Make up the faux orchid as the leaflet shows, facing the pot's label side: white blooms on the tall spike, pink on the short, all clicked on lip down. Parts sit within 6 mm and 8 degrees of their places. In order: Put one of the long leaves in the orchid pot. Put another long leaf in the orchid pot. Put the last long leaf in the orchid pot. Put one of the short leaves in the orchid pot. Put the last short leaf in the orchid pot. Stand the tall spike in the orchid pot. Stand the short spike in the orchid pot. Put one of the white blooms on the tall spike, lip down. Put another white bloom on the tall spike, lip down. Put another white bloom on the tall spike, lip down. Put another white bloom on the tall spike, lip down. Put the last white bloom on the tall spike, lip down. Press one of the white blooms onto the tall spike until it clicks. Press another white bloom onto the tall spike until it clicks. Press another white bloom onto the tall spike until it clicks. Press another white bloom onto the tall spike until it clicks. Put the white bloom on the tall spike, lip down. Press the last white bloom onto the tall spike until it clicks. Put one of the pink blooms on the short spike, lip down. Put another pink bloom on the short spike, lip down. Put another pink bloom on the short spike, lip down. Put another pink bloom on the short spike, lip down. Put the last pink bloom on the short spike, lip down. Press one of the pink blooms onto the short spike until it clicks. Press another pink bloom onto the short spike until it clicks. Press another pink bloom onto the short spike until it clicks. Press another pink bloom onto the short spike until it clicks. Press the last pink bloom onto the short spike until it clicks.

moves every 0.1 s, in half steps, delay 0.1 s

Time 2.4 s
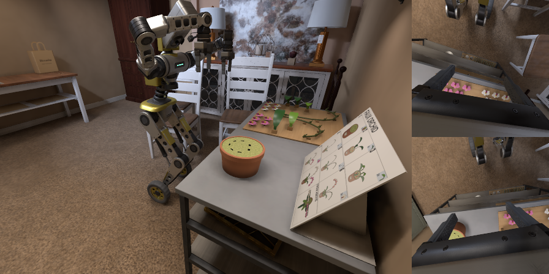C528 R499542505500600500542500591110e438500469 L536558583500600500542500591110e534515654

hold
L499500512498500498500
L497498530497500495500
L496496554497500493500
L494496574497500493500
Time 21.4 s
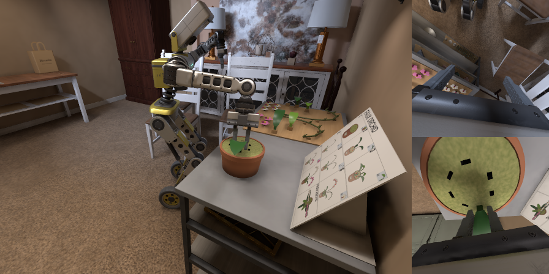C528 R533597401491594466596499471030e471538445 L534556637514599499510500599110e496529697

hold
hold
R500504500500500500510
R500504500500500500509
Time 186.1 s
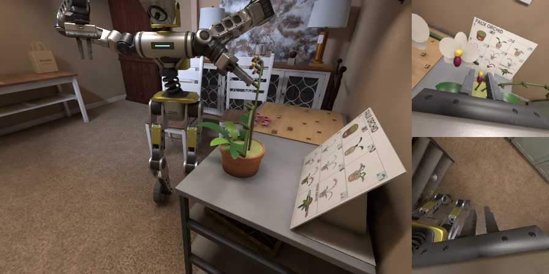C528 R371526475498599486406493466019e324493532 L540539422577558475471498404026e554482472

L464472504499492512500e484480496
L475480494497484524500e493488503
L487488485498478528500
L496492481500476529500
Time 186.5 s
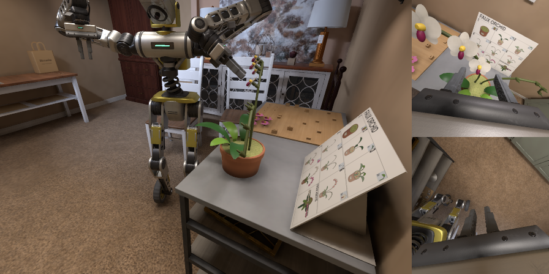C528 R371527475498599486406493466019e324493532 L534534421571568482482494402064e552479471

L503494478500476529500
L504496480500474529500
L506496481500474527500
L506496483498474526500
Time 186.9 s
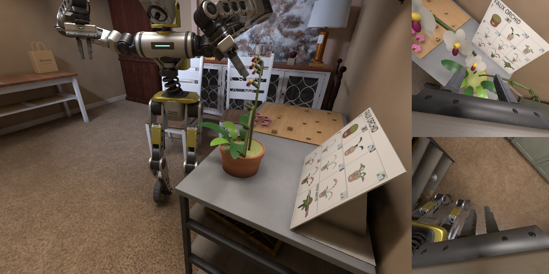C528 R371526475498599486406493466019e324493532 L535533417557582495502493400064e553481471

L506496483499472524500
L507496485501472525500
L509496488501472525500
L511498488499472522500
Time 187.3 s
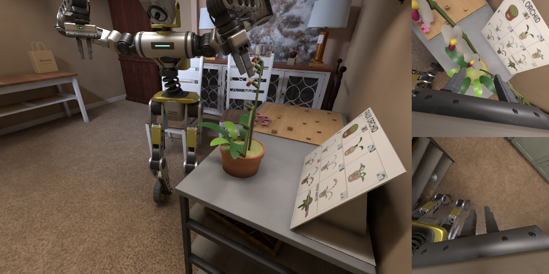C528 R371526475498599486406493466019e324493532 L536532414541591505524495403064e554483471

L510498490499470522500
L510498490501470523500
L512496492501470523500
L512496492501470523500
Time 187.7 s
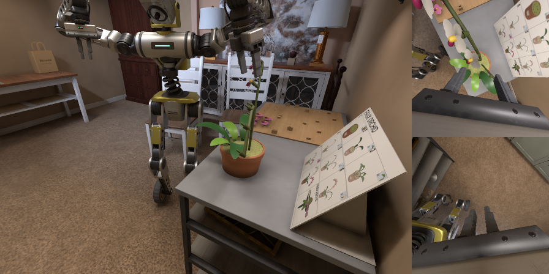C528 R371526475498599486406493466019e324493532 L539531411523597513545501411064e555485470

L512496494501470523500
L513498497501470521500
L515498499501470521500
L516498500501470523500
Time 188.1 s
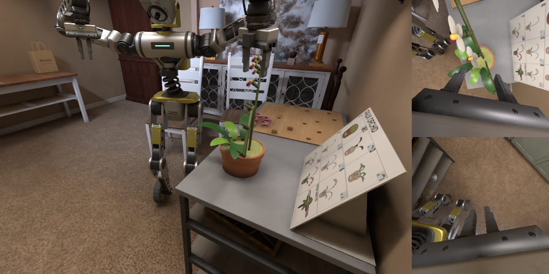C528 R371526475498599486406493466019e324493532 L541531411503598517563511423064e556487471

L516498502503470523500
L518498504505470524500
L519496506505472522500
L521498509505472522500
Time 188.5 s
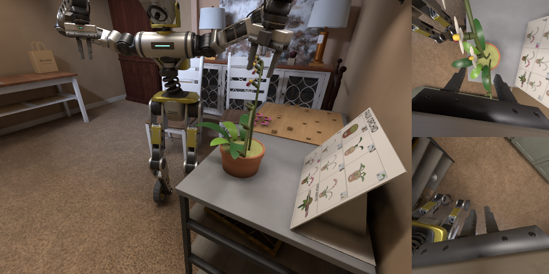C528 R371526475498599486406493466019e324493532 L545530411482597519575526439064e559490472

L520500513507472524500
L519502515511474525500
L518502518513474523500e512510511
L516504520513474523500
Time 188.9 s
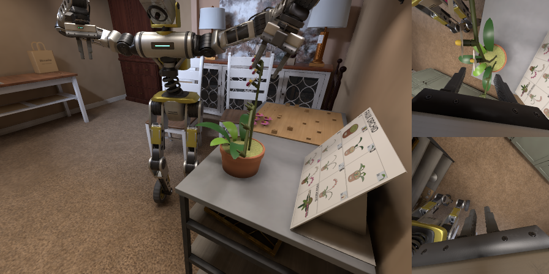C528 R371526475498599486406493466019e324493532 L550530415459589520580545460064e562494474

L510506519514478522500
L505508513513484517500
L498508508510488510500
L497506505507492506500
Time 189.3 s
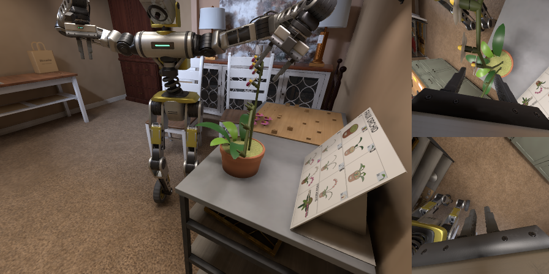C528 R371526475498599486406493466019e324493532 L550532418447582522578557474064e564496475

L497502503505496503500
hold
L500500500500500500500
hold
